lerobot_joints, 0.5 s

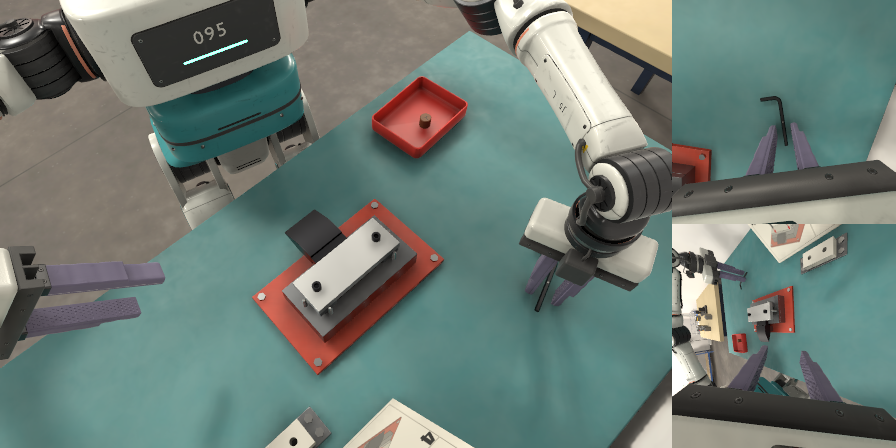R joints 101 61 -81 88 -44 89 33, 453 -206 157, -8 71 -70, -1 -71 -71, 60. L joints 108 19 -126 38 -56 86 -43, 635 279 15, 0 0 -100, 83 56 0, 26. Torso joints 261. Base. Camera 750 -60 655, -47 17 -87, 43 90 -6
{"right_j1.pos": 101.3, "right_j2.pos": 61.0, "right_j3.pos": -81.2, "right_j4.pos": 87.6, "right_j5.pos": -43.6, "right_j6.pos": 89.0, "right_j7.pos": 33.2, "right_grip.pos": 47, "left_j1.pos": 107.5, "left_j2.pos": 18.9, "left_j3.pos": -125.9, "left_j4.pos": 37.9, "left_j5.pos": -56.5, "left_j6.pos": 85.9, "left_j7.pos": -43.3, "left_grip.pos": 20, "t1.pos": 260.9, "forward.pos": 0.0, "left.pos": 0.0, "turn_left.pos": 0.0}

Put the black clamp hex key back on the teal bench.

{"right_j1.pos": 101.3, "right_j2.pos": 61.0, "right_j3.pos": -81.2, "right_j4.pos": 87.6, "right_j5.pos": -43.6, "right_j6.pos": 89.0, "right_j7.pos": 33.2, "right_grip.pos": 47, "left_j1.pos": 115.2, "left_j2.pos": 22.8, "left_j3.pos": -124.9, "left_j4.pos": 46.1, "left_j5.pos": -56.5, "left_j6.pos": 89.8, "left_j7.pos": -39.7, "left_grip.pos": 43, "t1.pos": 260.9, "forward.pos": -0.3, "left.pos": 0.1, "turn_left.pos": 0.0}
